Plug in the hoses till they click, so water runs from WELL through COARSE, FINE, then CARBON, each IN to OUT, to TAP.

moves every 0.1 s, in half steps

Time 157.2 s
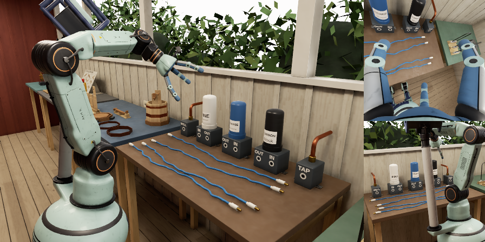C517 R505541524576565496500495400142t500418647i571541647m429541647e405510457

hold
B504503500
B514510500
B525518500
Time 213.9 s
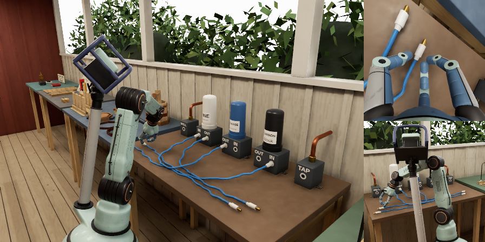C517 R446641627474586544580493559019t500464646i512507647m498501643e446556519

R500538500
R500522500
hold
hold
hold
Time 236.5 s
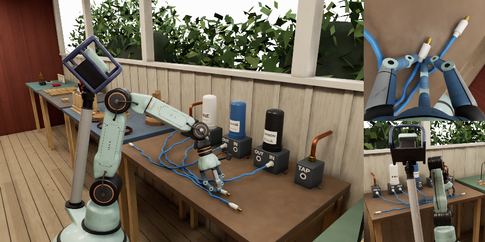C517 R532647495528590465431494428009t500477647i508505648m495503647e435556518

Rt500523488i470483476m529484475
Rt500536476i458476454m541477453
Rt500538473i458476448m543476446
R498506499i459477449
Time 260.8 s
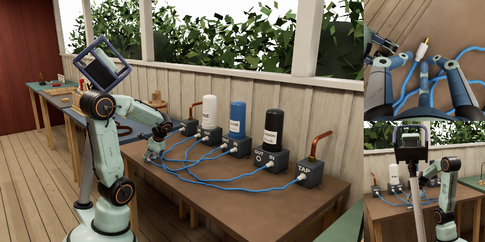C517 R457646572471588538570493571019t500465647i512507647m497501643e421554491

hold
hold
R501502498t500505500i496497500m498501504
hold
R501504498t500505500i495497500m500501503
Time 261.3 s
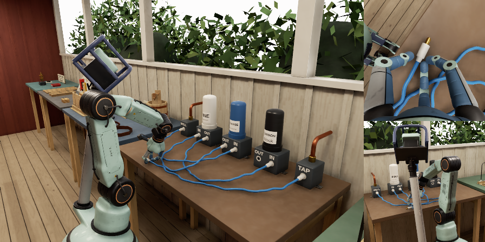C517 R457646572471588538570493571016t500468647i510505647m495502646e421554492

Rt500505500i495497499
R501506498t500505500i495497499
R501506498t500505500
R499508498t500505500
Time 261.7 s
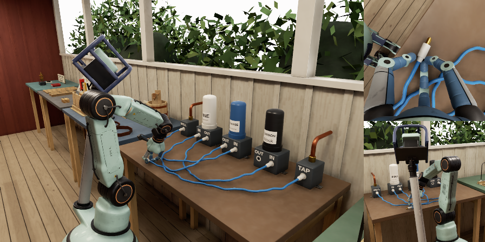C517 R457647572470588538570493571012t500472647i508504648m495502647e421554492

Rt500505500
Rt500505500
Rt500505500
Rt500505500
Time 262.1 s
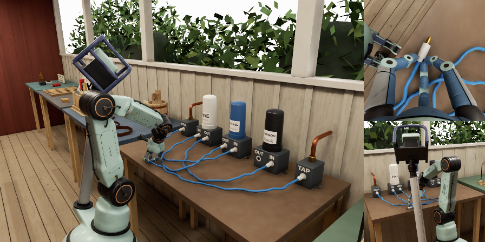C517 R456647571470588537570494571010t500476647i508504648m495502647e421554491

Rt500503500
R501508502502500499500t500515493i478488485m520489485
Rt500529483i463479465m535481465
Rt500539473i456475445m543477445
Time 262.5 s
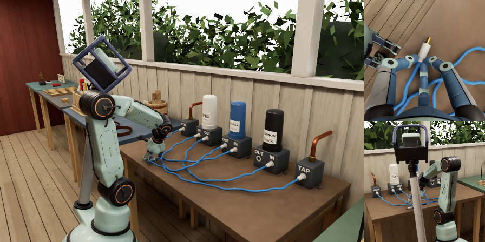C517 R457647571470588538570493571005t500478646i505502647m496500646e421554492

Rt500537474i458477447m543478447
R502502501i459478448
R502484501501504498500
R502460501500508500500
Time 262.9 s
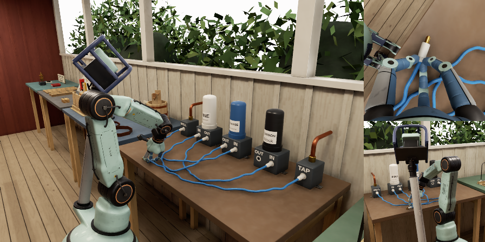C517 R457646571471588538571493570004t500479645i504501646m496499646e420554491

R507426498500514500500t500532479i462480457m540480456
R520404495500522500500t500527485i466482467m536483466
R553412487500534500500t500530481i463481461m538481460
R588436480500544500500t500534478i461479455m541479454
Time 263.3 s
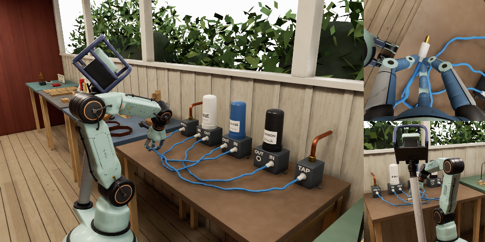C517 R460630571476588542579493560004t500479645i504501646m495499646e412555488

R611460478500546500500t500537474i459478448m543478447
R621474474498546499500
R625480474498548499500t500536475
R623480473499546498500
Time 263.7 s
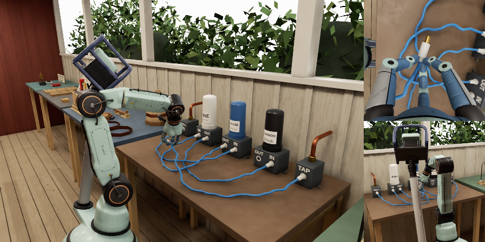C517 R488621565493588548596494526004t500479645i504501646m496499646e412554503

R621484473499546498500
R624486469499548498500
R626492463499550498500
R619500459501548498500
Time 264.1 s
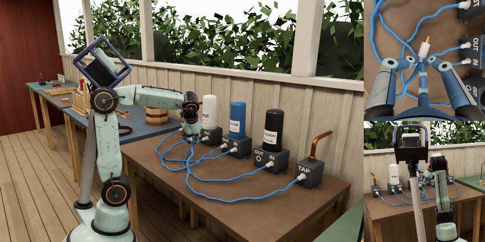C517 R512618559508588547600493496004t500479645i504501646m496499646e424553512

R618508453501552498500
R616516446499554498500
R609524440499554498500
R606528435501554498500
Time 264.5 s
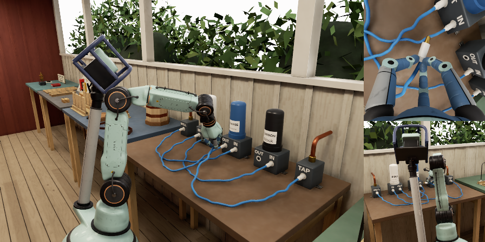C517 R537620548525588540591493459004t500479645i504501646m496499646e437554516

R606534431501554498500
R601536434499552498500
R595540447499548498500
R584546467499542498500
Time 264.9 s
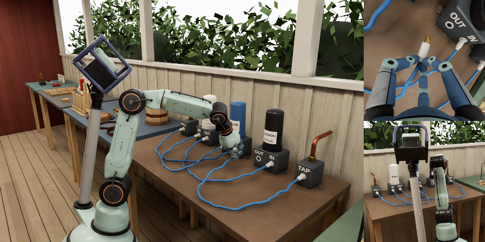C517 R559626533539588528568493427004t500479645i504500646m496499646e451557516

R568552495498530499500
R553552520498520499500
R538536527
R529516524501504498500
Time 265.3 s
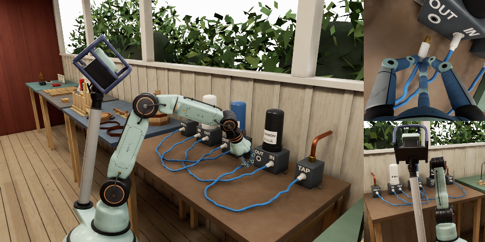C517 R573637533543588519552493415004t500479645i504500646m496499646e462561517

R517504515t500535477i460479453m542479452
R510502509t500530482i464481462m538481461
Rt500527485i467483468m535483467
hold
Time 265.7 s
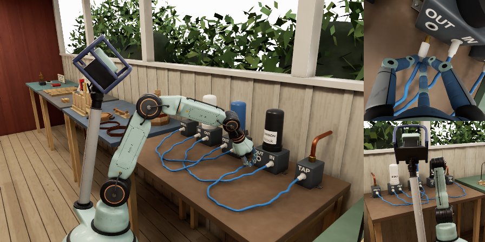C517 R577638536544588519552493415004t500479645i504501646m496499646e465562517

Ri466483467
hold
R501498502
R508496510501500498500
R514494516501502498500
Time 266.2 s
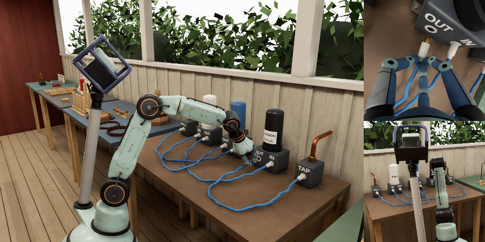C517 R578637537545587519551492415004t500479645i504501646m496499646e465562518

R518496519
R520500518
R523500516
R523500516502500499500
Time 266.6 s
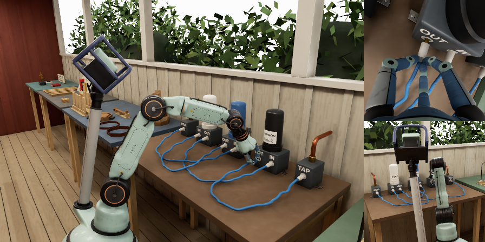C517 R582637540545587519551492414004t500479645i504501646m495499646e469564518

R523500521t500531481i463481461m538481460
R524500519t500534478i461479455m541479454
R522502518t500537475i459478449m543478447
hold
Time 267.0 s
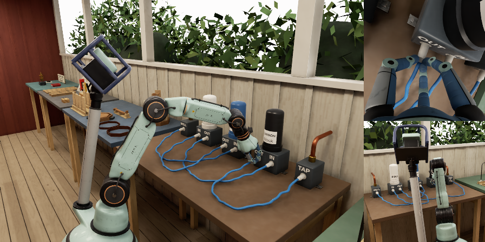C517 R583637542544588519551493414004t500479645i503501646m495499646e471565519

hold
R510502509
R505502503
R502502501
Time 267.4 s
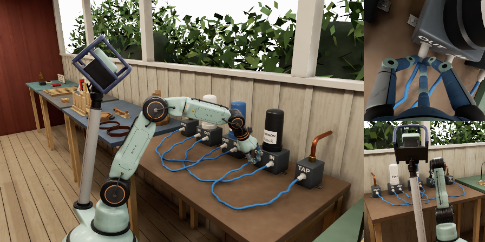C517 R583637542545587519551493414004t500479645i504501646m495499646e471565519

R499500498
R499500498
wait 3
Rt500521488i469484470m534484467
Rt500486499i501503498m502502497
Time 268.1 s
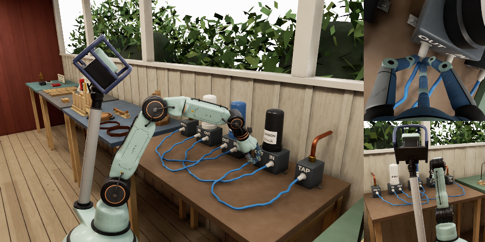C517 R583637541545587520551493414004t500479645i504500646m495499646e470565519

Rt500480498i508507501
R498500499t500481497
Rt500488500
Rt500500502
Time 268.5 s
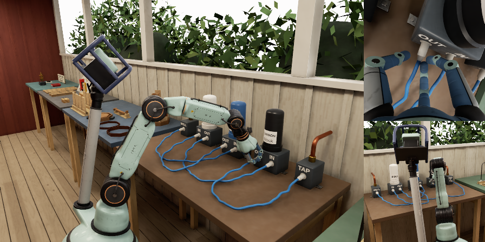C517 R583637541545587520551493414022t500460643i511506646m497501643e470565519

Rt500505503
Rt500506502
hold
hold
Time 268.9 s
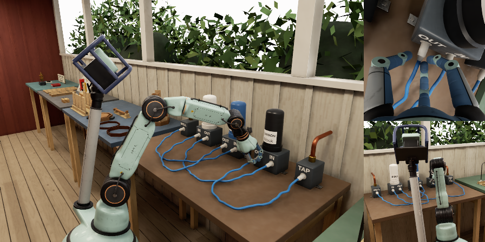C517 R583637541545587520551493414019t500464646i512507647m497501643e470565519

hold
R493482494
R485460486
R470436471
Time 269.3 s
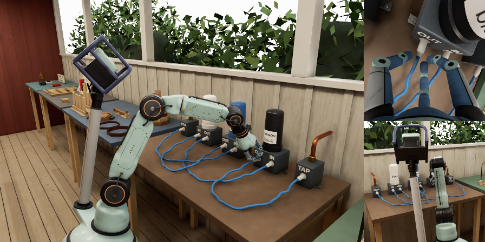C517 R581633540545587520551493414019t500464646i512507647m497501643e467563518

R457418459
R437416450
R424422444
R418428443498500501500
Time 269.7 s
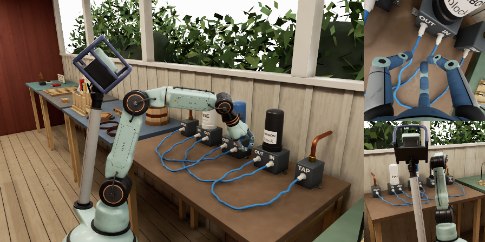C517 R569616530546587520551493414019t500464646i512507647m497501643e453557516

R423438446
R441454459
R460470473
R481484487
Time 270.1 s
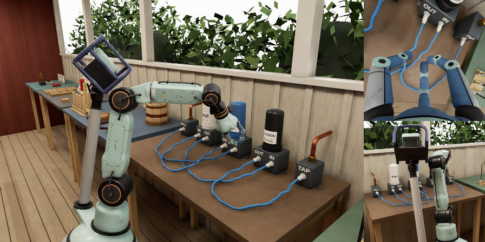C517 R556605521546587519551492414019t500464646i512507647m497501643e441555517

hold
hold
hold
hold
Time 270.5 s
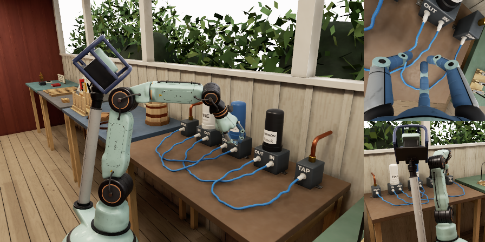C517 R555604520545587519551492414019t500464646i512507647m497501643e440555517

hold
hold
hold
hold
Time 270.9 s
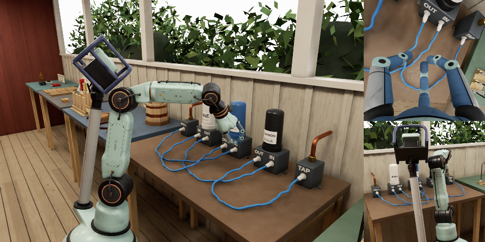C517 R555604520545587519551492414019t500464646i512507647m497501643e440555517

hold
hold
hold
hold
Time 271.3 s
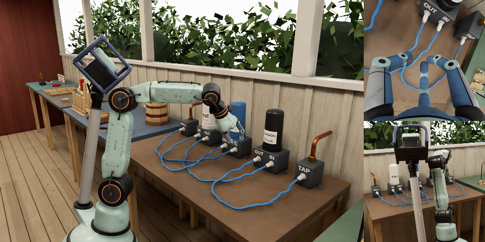C517 R555604520545587519551492414019t500464646i512507647m497501643e440555517

done
